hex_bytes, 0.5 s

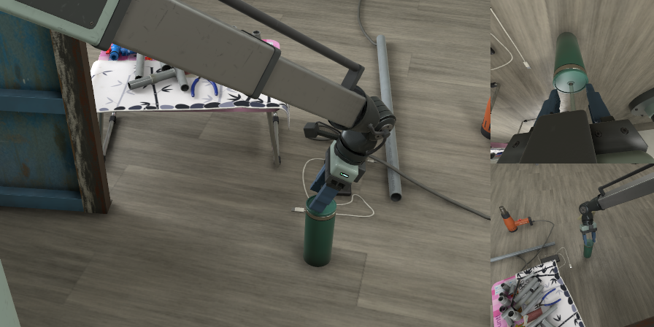R 148 962 1124, -41 91 4, -9 0 -100, 50. Camera 1141, 0 62 79, 100 0 0

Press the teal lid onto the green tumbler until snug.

85A8008BB800800800790
